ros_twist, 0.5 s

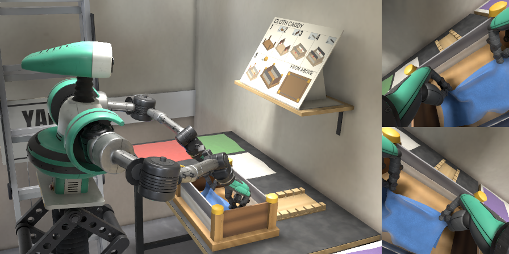R 477 -273 885, -8 12 -99, 100 0 -8, 0, tips 13 54 117, 22 43 123, 6 60 122, -10 43 56, -22 42 51. L 478 -108 886, -7 -11 -99, -100 2 7, 0, tips 13 -48 120, 25 -48 125, 6 -62 122, -10 -43 56, -22 -42 51. Base. Camera -208 -1462 1660, 38 86 -34, 92 -40 2

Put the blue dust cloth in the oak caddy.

right_twist: {linear: {x: 0.018, y: -0.003, z: -0.017}, angular: {x: 0.00, y: 0.03, z: 0.00}}
right_gripper: {position: 0.000}
right_thumb: {thumb_x: 0.000, thumb_y: 0.000, thumb_z: 0.000}
right_index: {index_x: 0.000, index_y: 0.000, index_z: 0.000}
right_middle: {middle_x: 0.000, middle_y: 0.000, middle_z: 0.000}
right_ring: {ring_x: 0.000, ring_y: 0.000, ring_z: 0.000}
right_little: {little_x: 0.000, little_y: 0.000, little_z: 0.000}
left_twist: {linear: {x: 0.018, y: 0.000, z: -0.018}, angular: {x: -0.01, y: 0.02, z: 0.00}}
left_gripper: {position: 0.000}
left_thumb: {thumb_x: 0.000, thumb_y: 0.000, thumb_z: 0.000}
left_index: {index_x: 0.000, index_y: 0.000, index_z: 0.000}
left_middle: {middle_x: 0.000, middle_y: 0.000, middle_z: 0.000}
left_ring: {ring_x: 0.000, ring_y: 0.000, ring_z: 0.000}
left_little: {little_x: 0.000, little_y: 0.000, little_z: 0.000}
cmd_vel: {linear: {x: 0.000, y: 0.000}, angular: {z: 0.000}}
